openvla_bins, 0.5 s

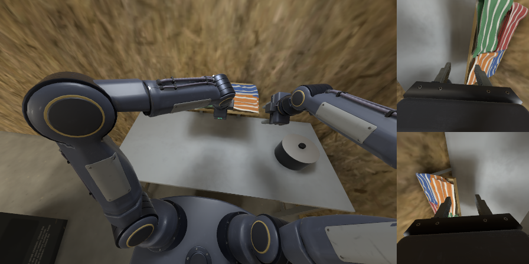R 293 -76 578, -5 8 100, -11 99 -8, 57. L 107 -96 594, 20 10 97, 11 -99 7, 57. Base. Head 8 52. Camera 791, 0 -61 -79

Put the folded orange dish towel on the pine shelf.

133 150 113 120 126 129 165 69 144 119 118 128 129 166 128 128 128 128 128
